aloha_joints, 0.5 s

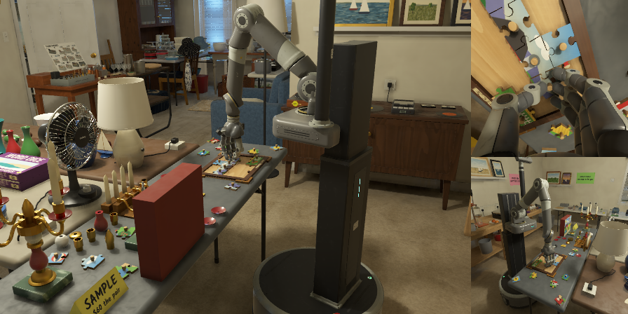R joints -14 42 -14 125 31 16 -22, 491 4 42, 4 -2 -100, 98 -21 5, 8, tips 0 -16 175, 30 13 177, 0 15 178, -30 13 177. Torso joints 779. Base. Camera -743 1473 722, 60 -72 -34, -77 -63 -2
[-0.253, 0.737, -0.248, 2.176, 0.544, 0.282, -0.380, 0.05, 0.000, -0.016, 0.175, 0.030, 0.013, 0.177, 0.000, 0.015, 0.178, -0.030, 0.013, 0.177, 0.779, 0.000, 0.000, 0.000]

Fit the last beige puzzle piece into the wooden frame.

[-0.244, 0.747, -0.239, 2.172, 0.549, 0.273, -0.382, 0.07, 0.000, -0.018, 0.176, 0.030, 0.016, 0.177, 0.000, 0.017, 0.178, -0.030, 0.016, 0.177, 0.779, 0.000, 0.000, 0.000]
